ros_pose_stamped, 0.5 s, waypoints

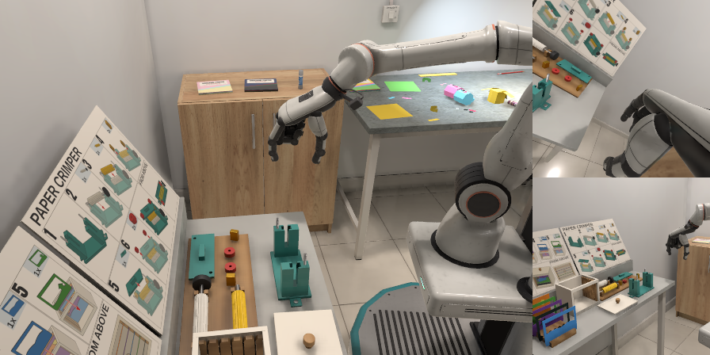R 523 -75 149, 5 -6 -100, 100 4 5, 59, tips 22 11 177, 22 120 178, 9 62 105, -14 57 94, -30 55 85. Base. Camera 511 891 678, 8 -85 -53, -100 -9 -1
pose: {position: {x: 0.5234, y: -0.0746, z: 0.1493}, orientation: {x: 0.693, y: 0.720, z: -0.005, w: 0.039}}
gripper: {position: 0.0586}
thumb: {thumb_x: 0.0216, thumb_y: 0.0112, thumb_z: 0.1766}
index: {index_x: 0.0218, index_y: 0.1203, index_z: 0.1778}
middle: {middle_x: 0.0086, middle_y: 0.0619, middle_z: 0.1053}
ring: {ring_x: -0.0136, ring_y: 0.0568, ring_z: 0.0936}
little: {little_x: -0.0305, little_y: 0.0552, little_z: 0.0848}
base: {forward: 0.0000, left: 0.0000, turn_left: 0.000}

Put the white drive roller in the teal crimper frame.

pose: {position: {x: 0.5639, y: 0.0420, z: 0.1445}, orientation: {x: 0.692, y: 0.721, z: 0.002, w: 0.042}}
gripper: {position: 0.0292}
thumb: {thumb_x: 0.0215, thumb_y: 0.0305, thumb_z: 0.1766}
index: {index_x: 0.0218, index_y: 0.0969, index_z: 0.1778}
middle: {middle_x: 0.0086, middle_y: 0.0619, middle_z: 0.1052}
ring: {ring_x: -0.0137, ring_y: 0.0569, ring_z: 0.0935}
little: {little_x: -0.0302, little_y: 0.0552, little_z: 0.0847}
base: {forward: -0.0003, left: -0.0002, turn_left: 0.000}
